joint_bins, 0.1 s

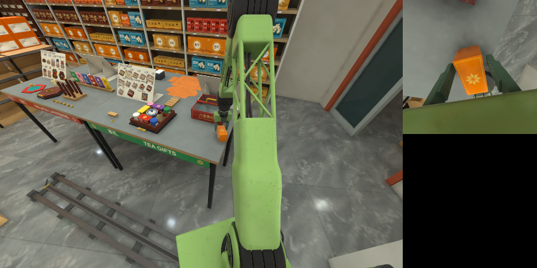R joints 15 40 118 0 23 -6, 734 -177 51, 0 0 -100, -16 -99 0, 68. Torso joints 620. Base. Head -16 43. Camera 19 172 746, 70 -20 -69, -28 -96 0

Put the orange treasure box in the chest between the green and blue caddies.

128 128 128 128 128 128 120 128 128 128 128 128 128
